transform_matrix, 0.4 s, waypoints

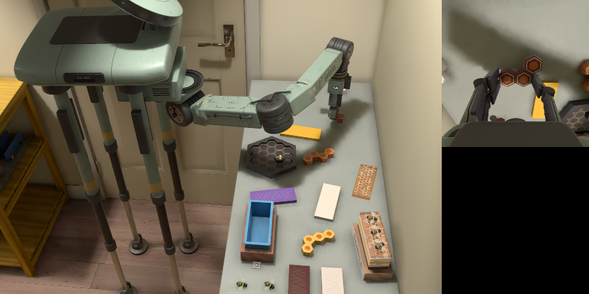R 736 112 66, 0 0 -100, -19 -98 0, 61. Base. Camera 506 -1365 1242, -9 73 -68, 100 7 -6
matrix: 0.981 -0.193 0.004 0.736 -0.193 -0.981 -0.003 0.112 0.004 0.002 -1.000 0.066; gripper: 0.061
base: 0.000 0.000 0.000

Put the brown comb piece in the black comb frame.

matrix: 0.795 -0.607 -0.003 0.596 -0.607 -0.795 -0.002 0.029 -0.001 0.003 -1.000 0.070; gripper: 0.055
